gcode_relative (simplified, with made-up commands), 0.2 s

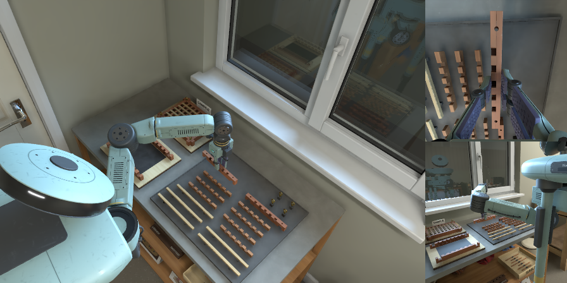R 728 151 88, 1 0 -100, 100 10 1, 15. Base. Camera 141 -542 1250, 41 52 -75, 81 -58 4

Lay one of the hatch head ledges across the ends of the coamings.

G91 G1 X-17.4 Y15.9 Z11.5 A0.0 B0.1 C-7.3 S0.5
